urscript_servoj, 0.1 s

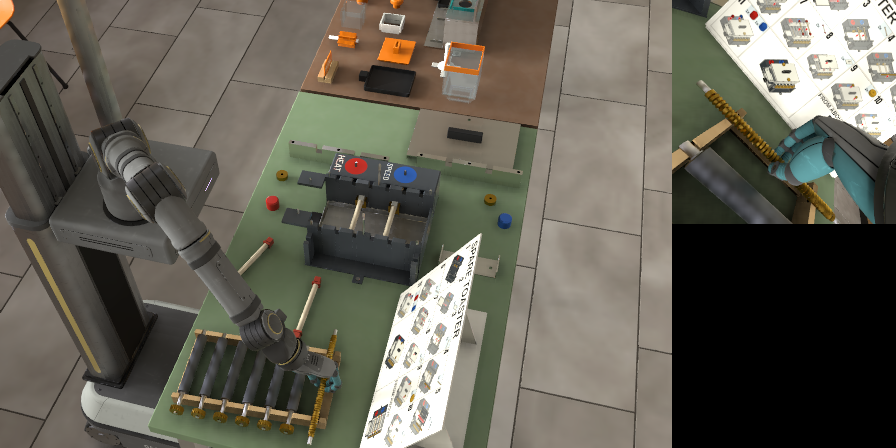R joints 46 62 15 77 38 20 -80, 552 -262 33, -1 0 -100, 100 7 -1, 9, tips 13 29 104, 17 50 105, 4 51 106. Torso joints 588. Base. Camera 823 -992 1458, -19 61 -77, 96 26 -3
servoj([0.8068, 1.0800, 0.2650, 1.3400, 0.6691, 0.3403, -1.3961])
rq_move(228)
set_thumb([0.013, 0.029, 0.104])
set_index([0.017, 0.050, 0.105])
set_middle([0.004, 0.051, 0.106])
set_torso([0.588])
set_base([0.000, 0.000, 0.0000])

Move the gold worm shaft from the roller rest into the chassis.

servoj([0.7856, 0.9678, 0.2301, 1.3880, 0.6579, 0.3923, -1.3312])
rq_move(255)
set_thumb([0.015, 0.046, 0.098])
set_index([0.017, 0.041, 0.102])
set_middle([0.004, 0.043, 0.103])
set_base([0.000, 0.000, 0.0001])
